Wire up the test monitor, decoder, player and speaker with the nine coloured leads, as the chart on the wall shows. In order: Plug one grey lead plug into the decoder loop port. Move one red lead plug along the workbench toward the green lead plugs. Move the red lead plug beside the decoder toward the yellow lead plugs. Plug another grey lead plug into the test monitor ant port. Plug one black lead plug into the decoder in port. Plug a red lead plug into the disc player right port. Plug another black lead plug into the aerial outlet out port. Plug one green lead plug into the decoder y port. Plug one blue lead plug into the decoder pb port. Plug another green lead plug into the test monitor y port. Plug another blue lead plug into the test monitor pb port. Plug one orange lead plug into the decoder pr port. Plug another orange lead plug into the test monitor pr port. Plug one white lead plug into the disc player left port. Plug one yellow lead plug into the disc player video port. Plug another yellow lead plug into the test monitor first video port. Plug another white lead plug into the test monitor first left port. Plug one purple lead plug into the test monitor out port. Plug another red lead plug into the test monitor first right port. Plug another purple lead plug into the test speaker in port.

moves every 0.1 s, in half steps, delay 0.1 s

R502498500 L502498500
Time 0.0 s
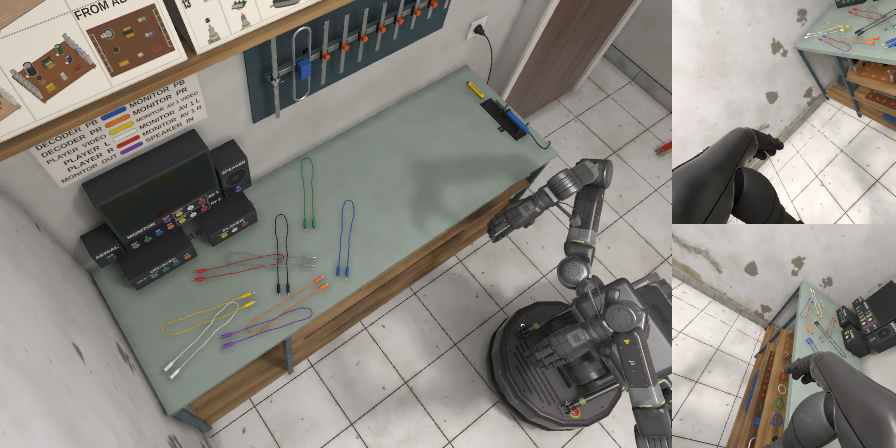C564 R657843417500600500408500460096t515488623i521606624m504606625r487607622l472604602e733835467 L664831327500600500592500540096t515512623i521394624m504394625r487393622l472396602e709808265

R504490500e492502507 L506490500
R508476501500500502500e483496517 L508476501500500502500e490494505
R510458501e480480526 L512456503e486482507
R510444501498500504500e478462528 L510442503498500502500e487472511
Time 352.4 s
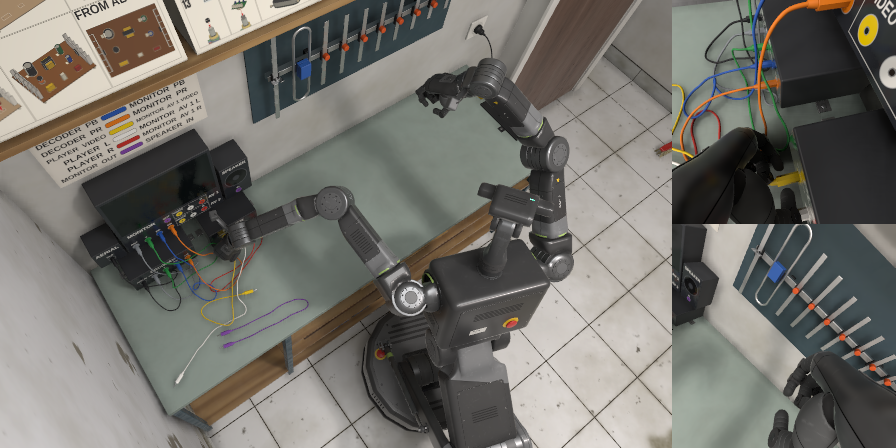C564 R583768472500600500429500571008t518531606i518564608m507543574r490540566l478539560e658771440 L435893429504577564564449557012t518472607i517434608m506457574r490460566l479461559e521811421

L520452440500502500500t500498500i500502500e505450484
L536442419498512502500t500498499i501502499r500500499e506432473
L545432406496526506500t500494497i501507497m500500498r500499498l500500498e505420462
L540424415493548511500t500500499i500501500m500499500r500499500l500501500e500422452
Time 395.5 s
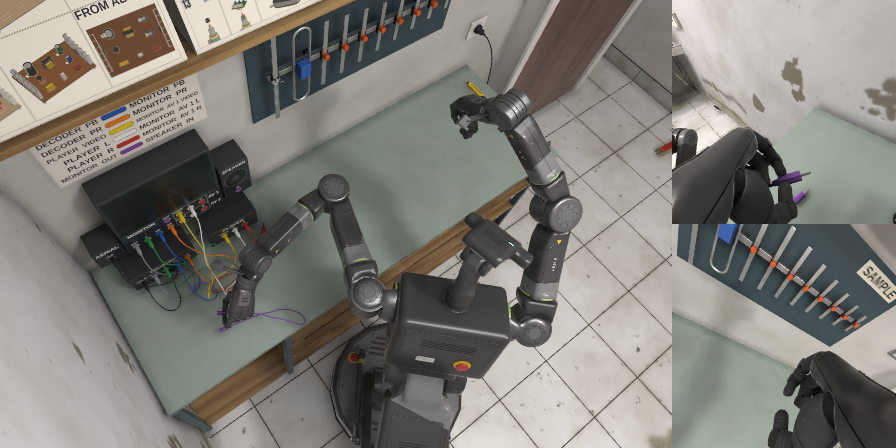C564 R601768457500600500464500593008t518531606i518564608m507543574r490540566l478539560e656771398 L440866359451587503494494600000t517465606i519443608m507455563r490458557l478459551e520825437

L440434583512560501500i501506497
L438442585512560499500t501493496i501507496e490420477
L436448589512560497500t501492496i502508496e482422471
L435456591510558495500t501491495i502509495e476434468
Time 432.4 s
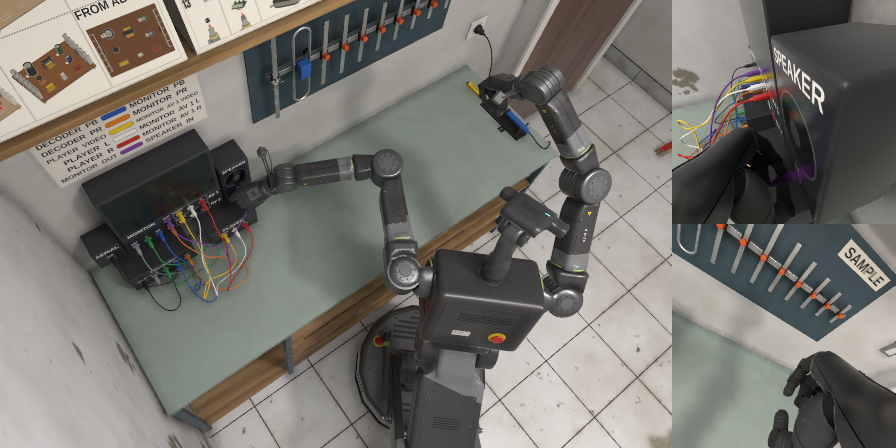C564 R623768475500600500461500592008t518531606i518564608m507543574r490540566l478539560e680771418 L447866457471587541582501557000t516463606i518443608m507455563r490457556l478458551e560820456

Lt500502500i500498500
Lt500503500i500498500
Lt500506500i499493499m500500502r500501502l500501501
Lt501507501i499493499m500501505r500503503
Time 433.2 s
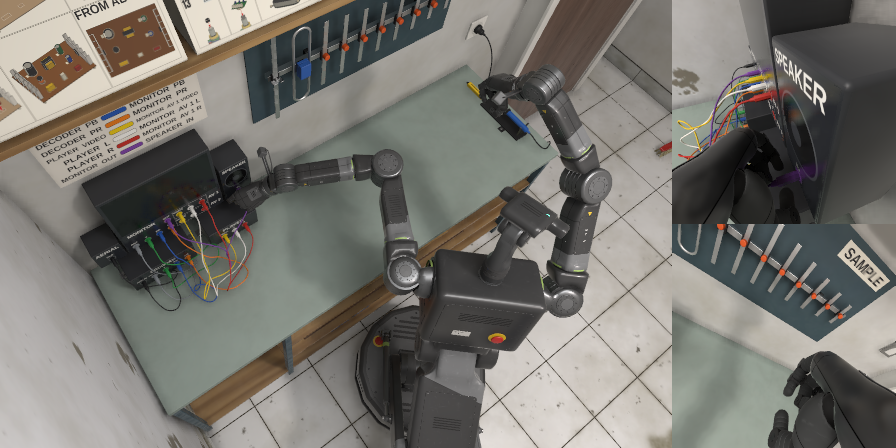C564 R623768475500600500461500592008t518531606i518564608m507543574r490540566l478539560e681771418 L447866457471587541582501557012t517471606i517434608m506456570r490460561l479460555e560820456

Lm500501503r500500502l500501504
Lr500500502
Lr500500502
Lr500500502
L504490496
L506476494
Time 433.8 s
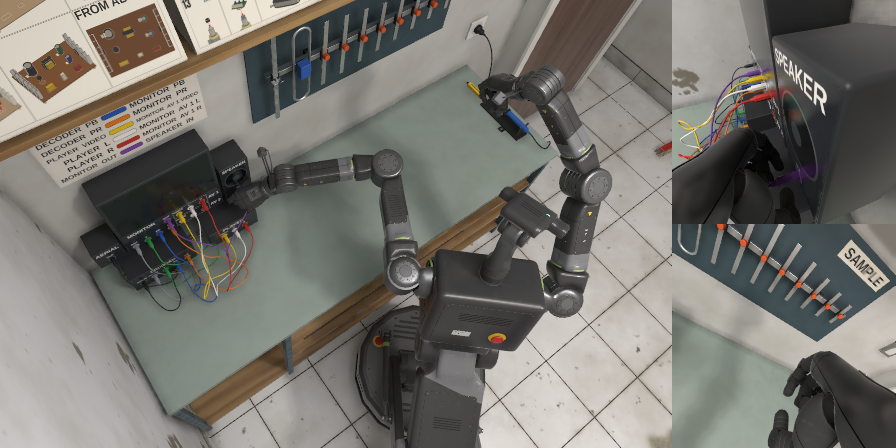C564 R623768475500600500461500592008t518531606i518564608m507543574r490540566l478539560e681771418 L447866457471587541582501557011t517471606i517434608m506457574r490460565l478461559e560820456

L511462485
L518458477
L529456460
L542454439e529454492
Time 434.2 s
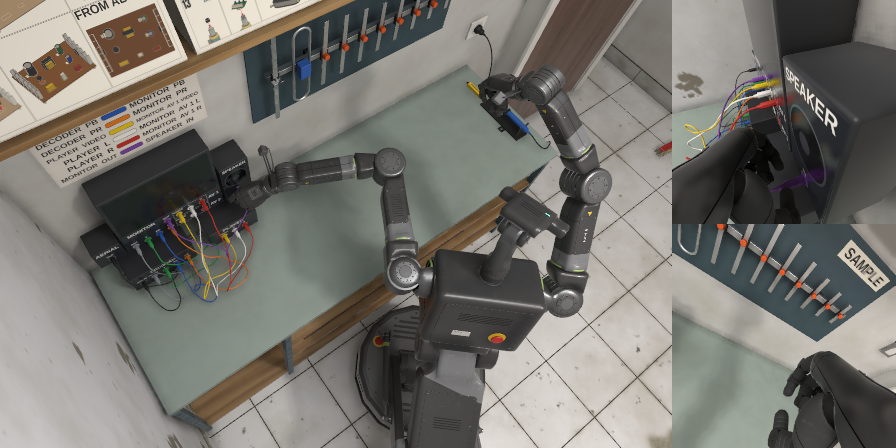C564 R623768475500600500461500592008t518531606i518564608m507543574r490540566l478539560e681771418 L449860455471587541582501557011t517471606i517434608m506457574r490460566l478461559e562817456

L554448422496500498500
L562438411492500495500
L564430411485500489500
L564426411481500487500
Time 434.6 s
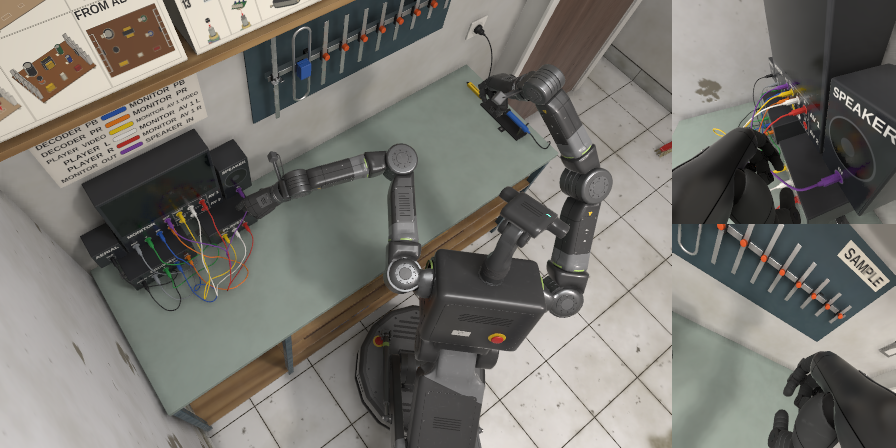C564 R623768475500600500461500592008t518531606i518564608m507543574r490540566l478539560e681771418 L458851441472588539582501557011t517471606i517434608m506457574r490460566l478461559e569808454

L560426415479500486500
L554432422481500485500e519460483
L545440434483500487500e515462483
L536454447485500489500
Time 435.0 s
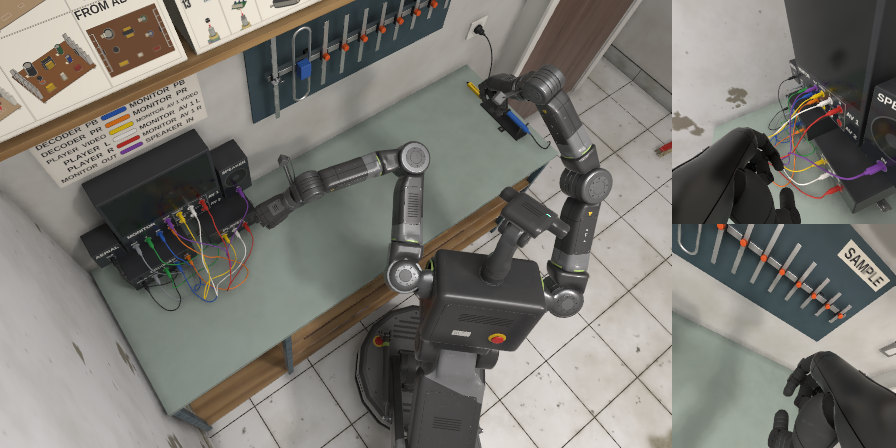C564 R623768475500600500461500592008t518531606i518564608m507543574r490540566l478539560e681771418 L470838425480594528582501557011t517471606i517434608m506457574r490460566l478461559e574799451

L524468466
hold
L504494494
hold
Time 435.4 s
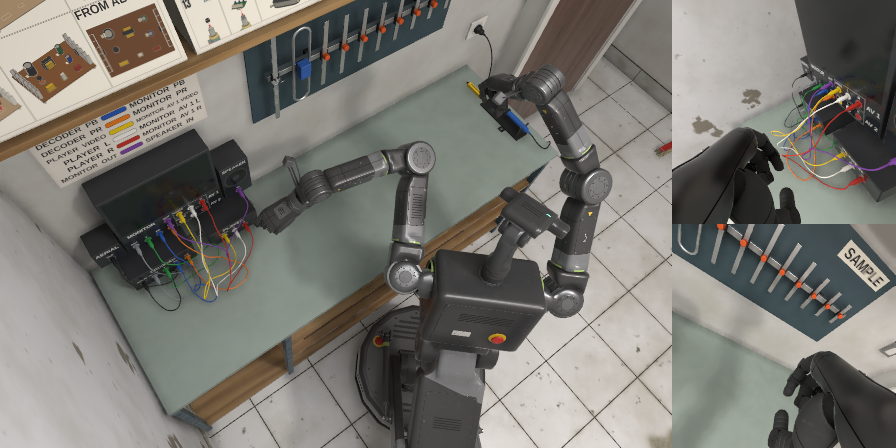C564 R623768475500600500461500592008t518531606i518564608m507543574r490540566l478539560e680771418 L475831418484596522582501557011t517471606i517434608m506457574r490460566l478461559e575795449

hold
L502496498
hold
hold
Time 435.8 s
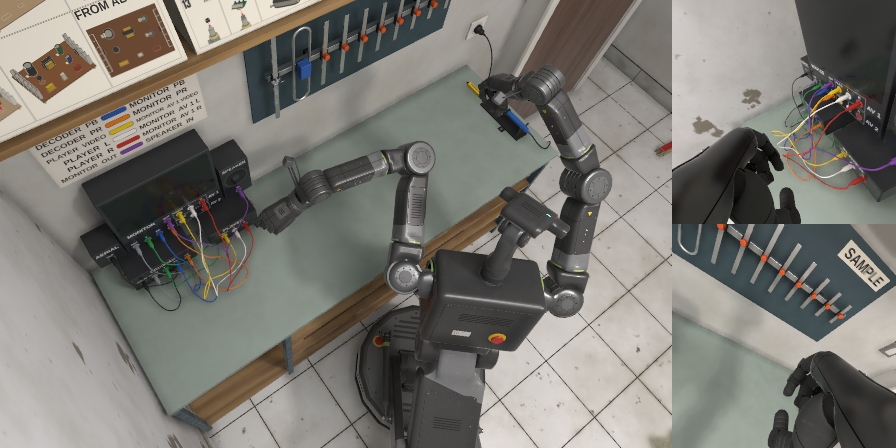C564 R623768475500600500461500592008t518531606i518564608m507543574r490540566l478539560e680771418 L475831418485596521582501557011t517471606i517434608m506457574r490460566l478461559e575795449

hold
hold
hold
hold
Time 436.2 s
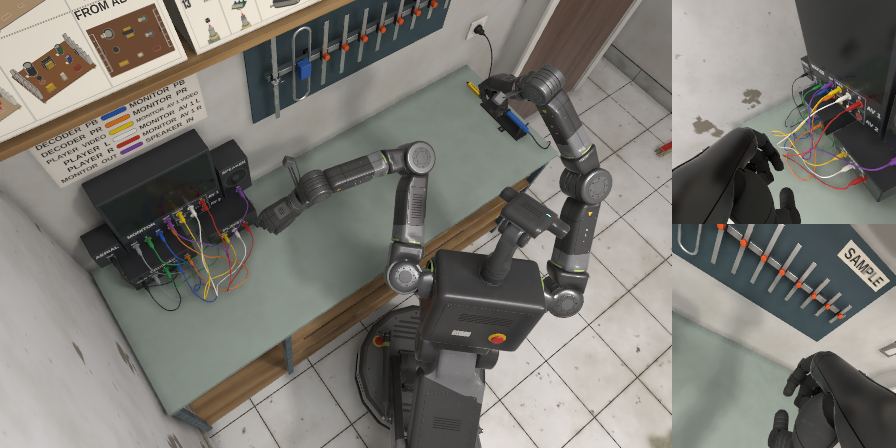C564 R623768475500600500461500592008t518531606i518564608m507543574r490540566l478539560e681771418 L475831418485596521582501557011t517471606i517434608m506457574r490460566l478461559e575795449

done
